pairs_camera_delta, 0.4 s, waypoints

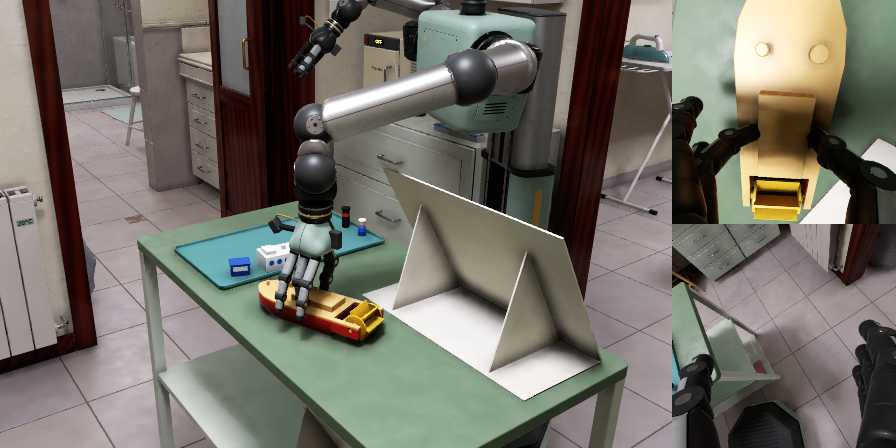R -110 -466 2095, -64 77 5, -14 -18 97, 126, tips 0 -75 145, 23 74 147, 0 74 147, -23 74 147. L -39 125 1285, -1 93 38, 55 -31 78, 41, tips 0 30 144, 23 -78 145, 0 -29 146, -23 -77 145. Base. Camera 654, 1 -93 -37

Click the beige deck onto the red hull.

R: position x=+0 y=+0 z=+0 rotation rx=+0.0 ry=+0.0 rz=+0.1 | L: position x=+1 y=-9 z=-3 rotation rx=+0.0 ry=+0.5 rz=+0.2 grip=+6 thumb thumb_x=+0 thumb_y=+4 thumb_z=+0 index index_x=+0 index_y=+0 index_z=+0 middle middle_x=+0 middle_y=-3 middle_z=+0 ring ring_x=+0 ring_y=-1 ring_z=+0 | base forward=+0 left=+0 turn_left=+0.0
